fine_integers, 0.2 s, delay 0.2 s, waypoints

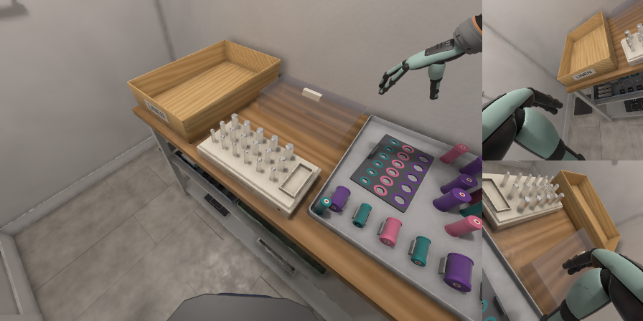R 609 -371 1030, 1 -21 -98, 50 85 -18, 81, tips 13 -10 103, 18 89 104, 3 90 105. L 329 453 1150, 0 0 -100, -100 0 0, 81, tips 13 10 103, 18 -89 104, 3 -90 105. Base. Head 3 40. Camera 182 4 1291, 61 4 -79, 5 -100 -1
60911,-37118,103001,7866,29573,-3100,8060,1270,-1036,10330,1783,8897,10428,340,8962,10528,32944,45291,114962,22188,-22216,3,8060,1267,1033,10331,1783,-8903,10426,342,-8952,10525,0,0,0,515,7034

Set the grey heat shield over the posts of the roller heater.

60104,-39744,101542,11706,29730,-2638,8060,1258,-1031,10331,1785,8896,10429,337,8961,10529,32987,45397,114899,22197,-22220,-1,8060,1267,1033,10331,1783,-8903,10426,342,-8952,10525,-8,1,12,519,7035
